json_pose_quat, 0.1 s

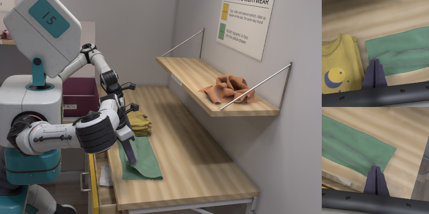R 403 -144 871, 37 9 -93, 24 -97 1, 2. L 436 125 872, 37 -4 -93, -12 -99 0, 2. Base. Camera 185 -1171 1504, 27 89 -36, 96 -25 9
{"right": {"position": [0.403, -0.144, 0.871], "rotation": [0.020, -0.974, -0.120, -0.192], "gripper": 0.002}, "left": {"position": [0.436, 0.125, 0.872], "rotation": [0.010, 0.980, -0.059, 0.192], "gripper": 0.002}, "base": [0.000, 0.000, 0.000]}

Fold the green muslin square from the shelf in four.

{"right": {"position": [0.394, -0.143, 0.858], "rotation": [0.022, -0.975, -0.124, -0.183], "gripper": 0.005}, "left": {"position": [0.429, 0.126, 0.858], "rotation": [0.010, 0.981, -0.059, 0.183], "gripper": 0.003}}
